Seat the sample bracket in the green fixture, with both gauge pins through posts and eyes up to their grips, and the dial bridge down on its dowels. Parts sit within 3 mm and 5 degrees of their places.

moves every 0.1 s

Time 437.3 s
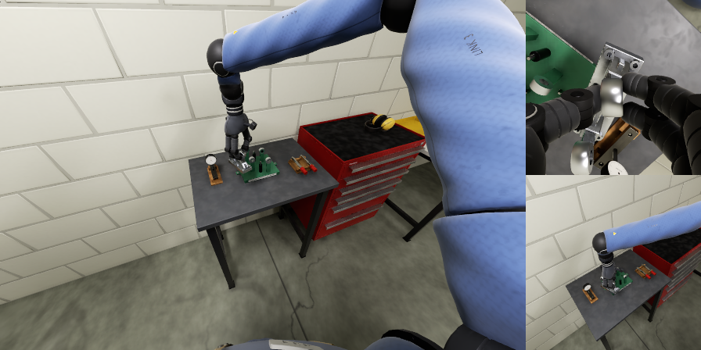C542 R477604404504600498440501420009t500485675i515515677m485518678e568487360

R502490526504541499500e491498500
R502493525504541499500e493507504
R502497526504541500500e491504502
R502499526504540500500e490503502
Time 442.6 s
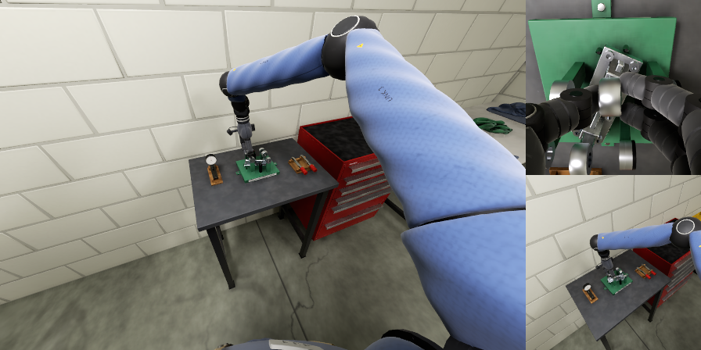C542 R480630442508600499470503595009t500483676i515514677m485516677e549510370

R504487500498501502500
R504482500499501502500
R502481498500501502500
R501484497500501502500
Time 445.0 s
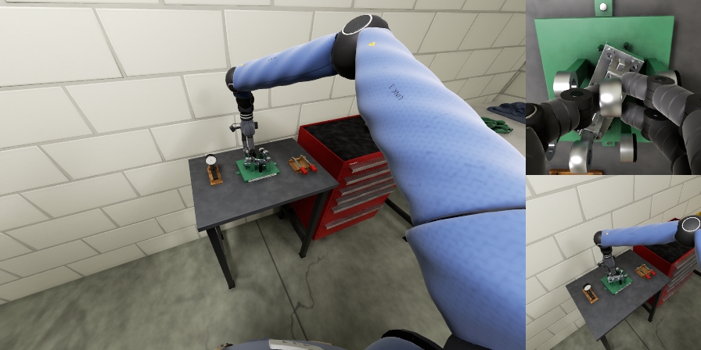C542 R482628442503600496470504595009t500484676i515515677m485517677e555510369

R498506499500500497500e485506501
R496506499500500495500e476505500
R495506499500500494500
R496507500499500495500
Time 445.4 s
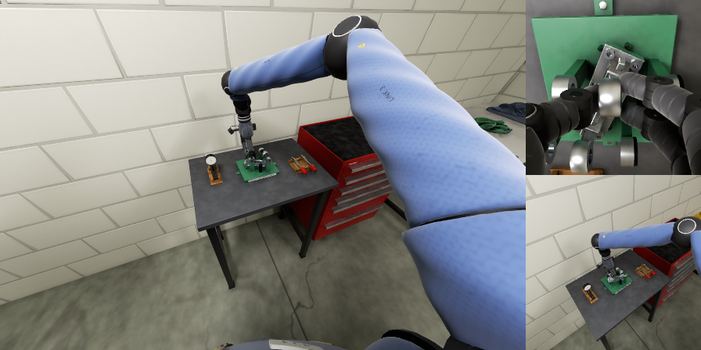C542 R481629442507600498470504595009t500483676i515513676m485516677e550510370

R497507501499500496500i500490496m500478489
R499506501
Rt500524489i500486494m500483493
hold
hold
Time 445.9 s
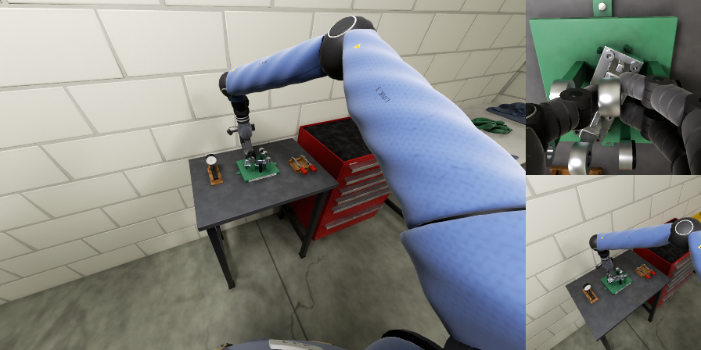C542 R480630442509600499470504595009t500483676i515513677m485516677e548511370

R501502501498501499500
R502499501
R503493501498501501500
R503487501498501502500
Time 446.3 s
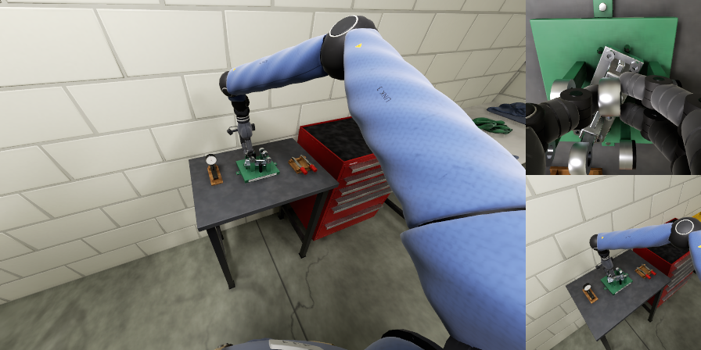C542 R481629442508600498469504595009t500483676i515513677m485516677e550510370

R504482500499501502500
R502482497499500502500
R501485497500500502500
R500489498500500501500
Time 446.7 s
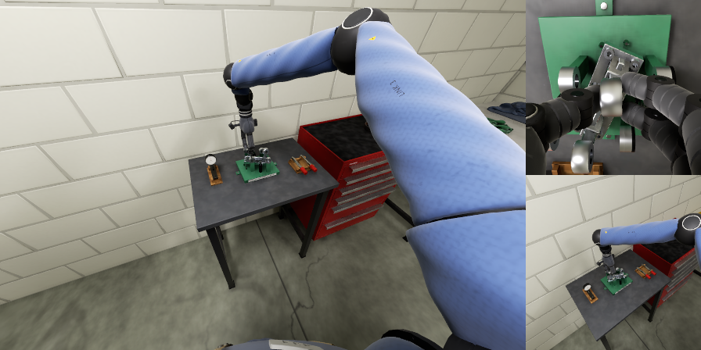C542 R482623441504600497470504595009t500484676i515515677m485517678e554507368

hold
hold
hold
hold
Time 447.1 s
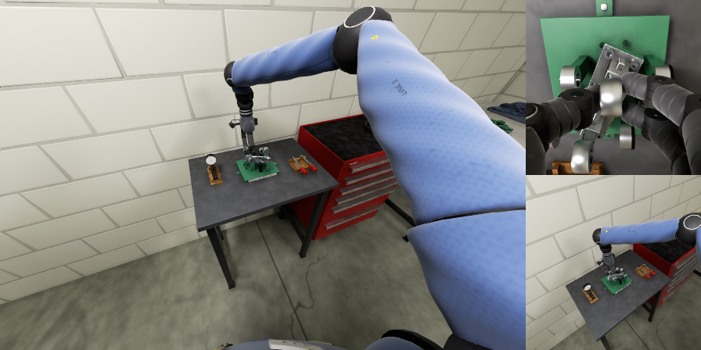C542 R482623442503600497470504595009t500484676i515515677m485517678e555507368

R499498498t500522489m500481491
R499500498
R499502498500501499500
R499503499501502499500
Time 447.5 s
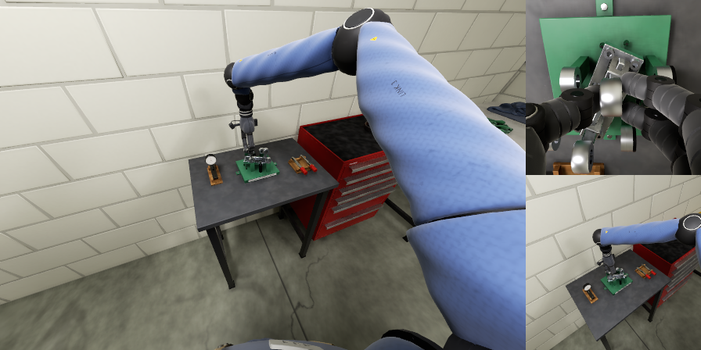C542 R482624441503600497471504595009t500484676i515515677m485517678e555508369

R499503499e497505501
R500502498e497504501
R500500498e496504501
Re495504501
hold
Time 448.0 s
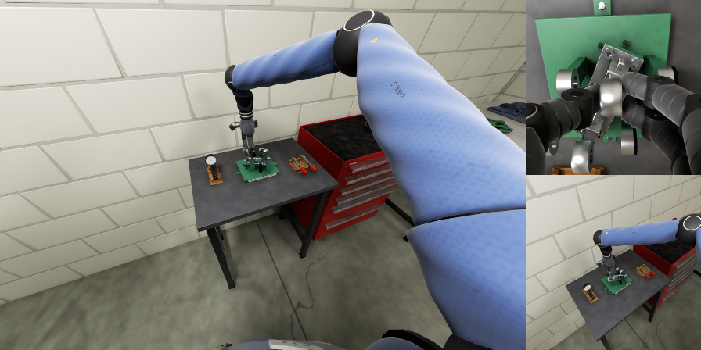C542 R482625442503600498471503596009t500484676i515515677m485517678e555508369

hold
R499500498
R498502498500501500500
R498505499
R499507499500500499500
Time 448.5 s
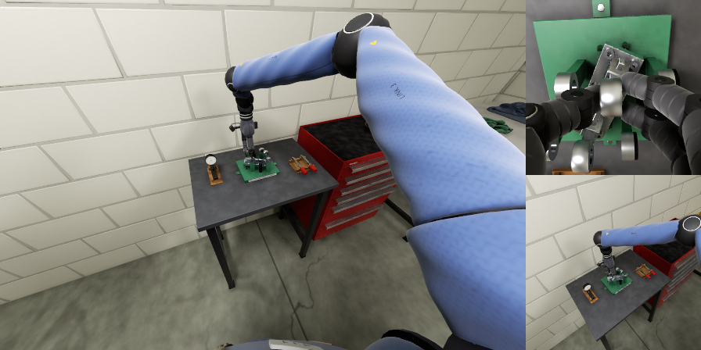C542 R482627442503600498472503596009t500484676i515515677m485517678e555510369

R498507499500500497500
R496505499500500495500
R496506499499500494500
R496507500499500495500
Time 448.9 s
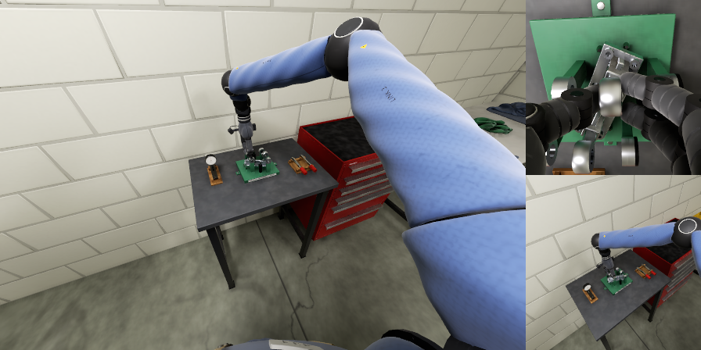C542 R481629442507600498472504596009t500484676i515514677m485517678e550511370

R497507500
hold
hold
hold
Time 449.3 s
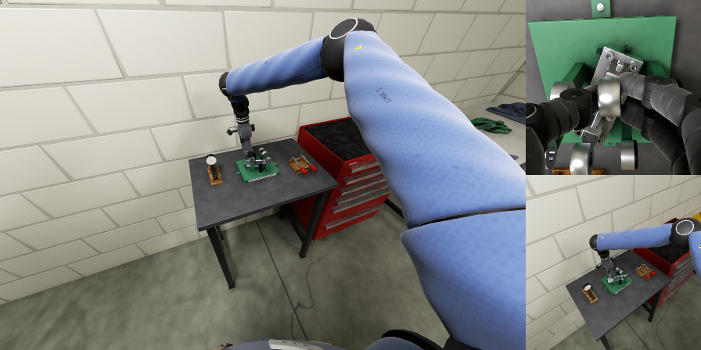C542 R480630442509600499472503596009t500483676i515513677m485516677e549511371

R501501501
R501499501e491502499
R502493501498501500500e497500499
R503487501498501502500e503497499
R504483501499501503500e507495499
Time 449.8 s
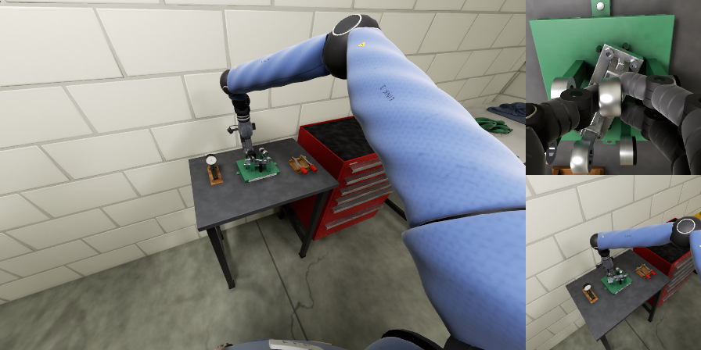C542 R481628442507600498472504596009t500484676i515514677m485517677e551509369

R502482498e506495498
R501484497499500501500e503497498
R500489498499500501500
R499494499
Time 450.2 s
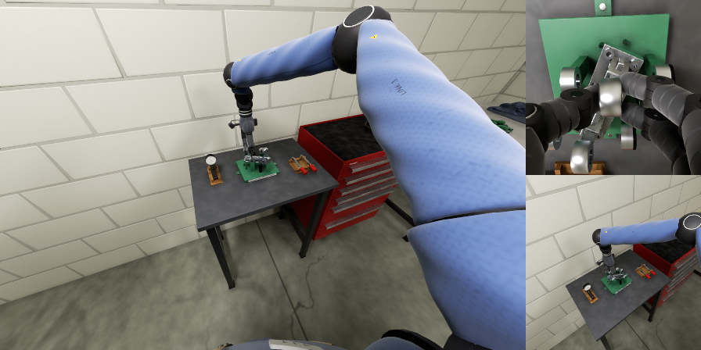C542 R482623442504600497472503596009t500484676i515514677m485517677e554507368

hold
hold
hold
R500499498
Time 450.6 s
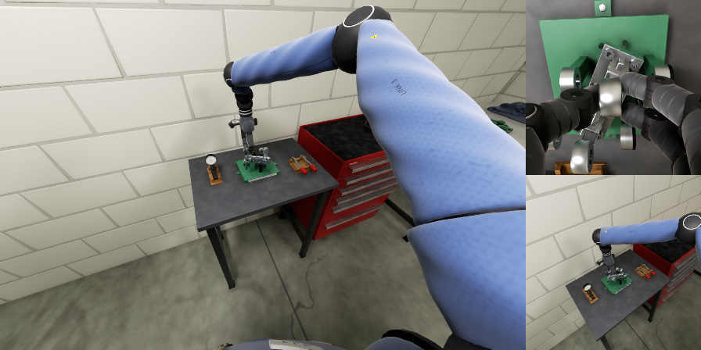C542 R482623441503600497472504596009t500484676i515514677m485517677e554507368

R500500498
R500502499
R499503499500501500500
R499503499
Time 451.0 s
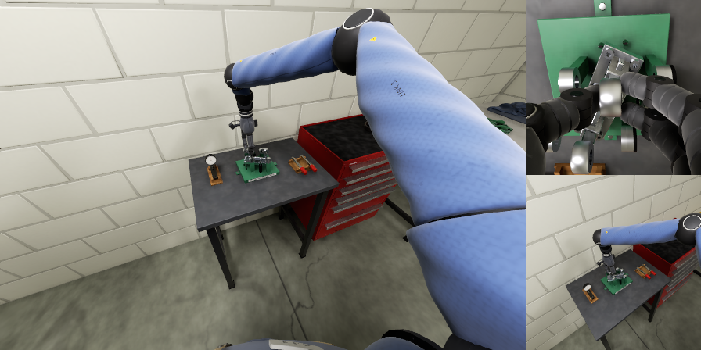C542 R482624442503600497472504596009t500484676i515514677m485517677e555508369

R500502499
hold
hold
hold
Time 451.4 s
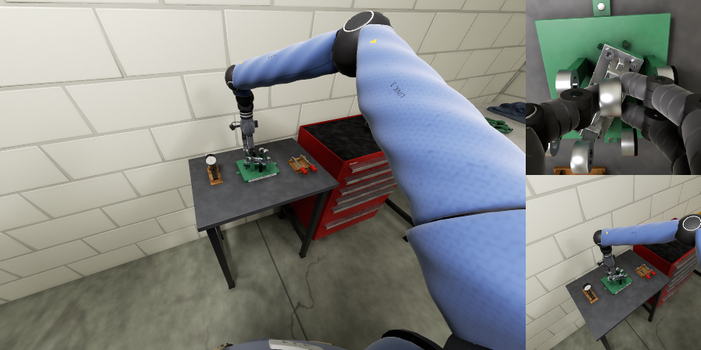C542 R482625442503600497473504596009t500484676i515514677m485517677e555509369

R499500498500499500500
R499503498
R499505499
R498506499500500499500
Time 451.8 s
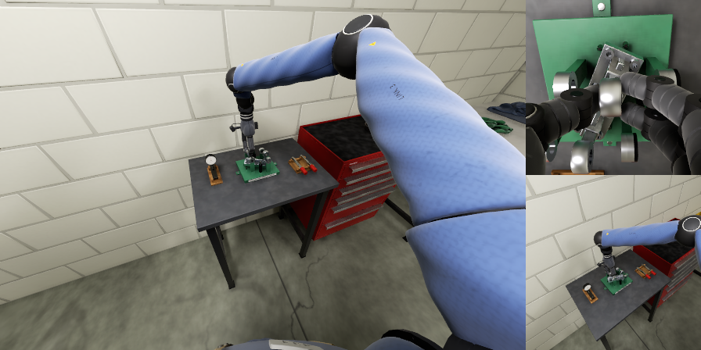C542 R482628442502600497472504596009t500484676i515514677m485517677e555510369

R497507499500500497500
R496506498500500495500
R496506499500500494500
R496507500499500495500
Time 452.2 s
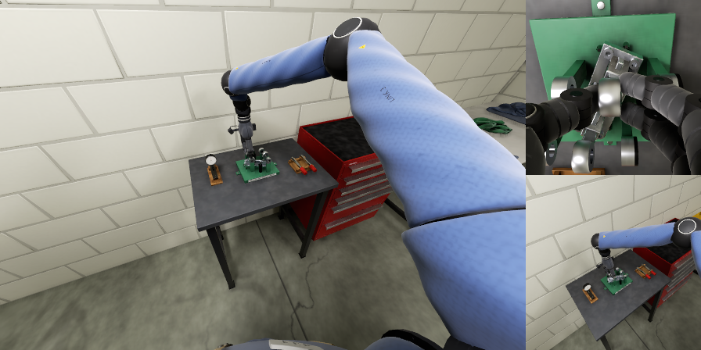C542 R481629442507600498472504596009t500483676i515513676m485517677e551511371

R497507500
Rm500482493
hold
hold
R500504500
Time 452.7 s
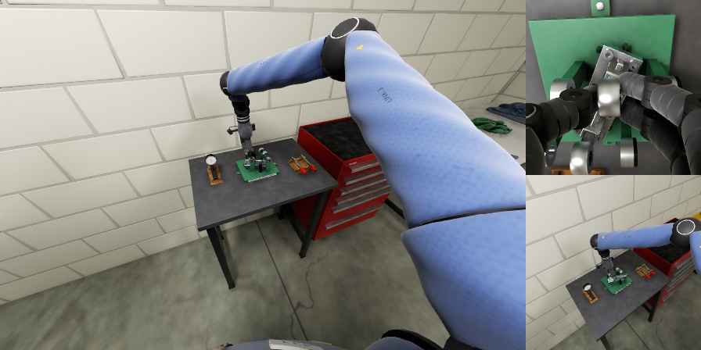C542 R480629442508600499472503596009t500483676i515512676m485516677e549511371

R500501500
R501495500498500500500e496501500
R501489500498500502500e502497499
R502484500499501502500e504494498
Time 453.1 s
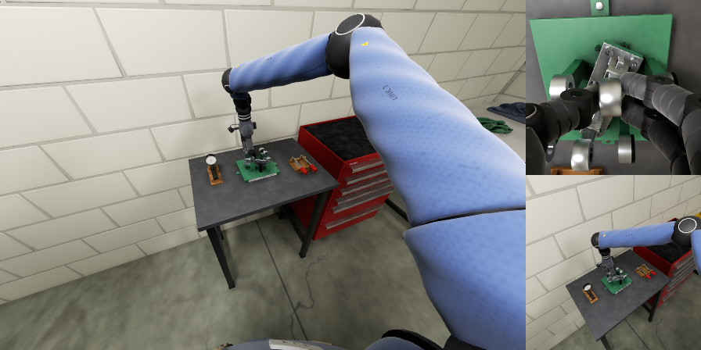C542 R481627442505600498471504596009t500484676i515514677m485517678e552510369

R502482497499501502500e505494498
R501484497499500502500e504497499
R501489498e501499499
R499494499
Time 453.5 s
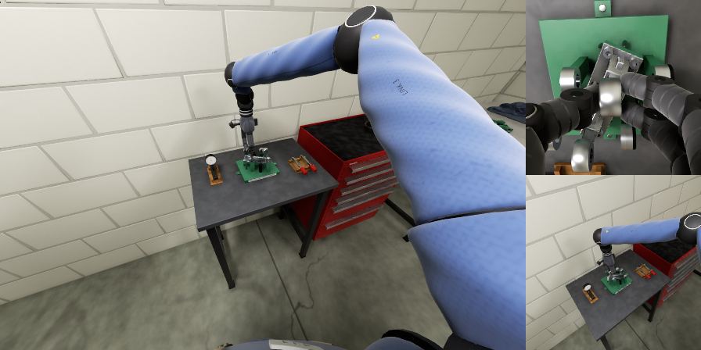C542 R482623442503600497472503596009t500484676i515514677m485517678e555507369

R499497499
hold
hold
R499501497502500499500
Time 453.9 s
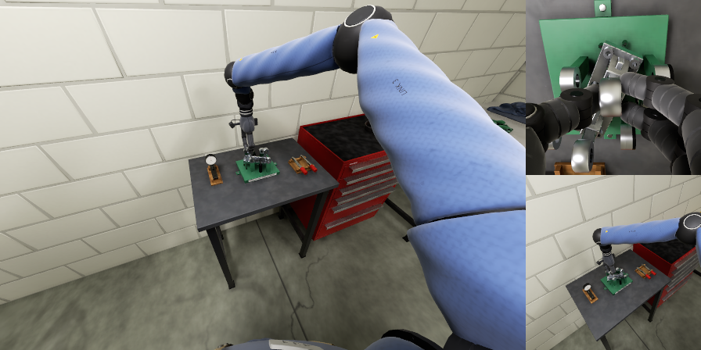C542 R482623442503600497472503596009t500484676i515514677m485517678e555507368

R499504497504500498500
R499506497503500498500
R499506497502501498500
R499507498
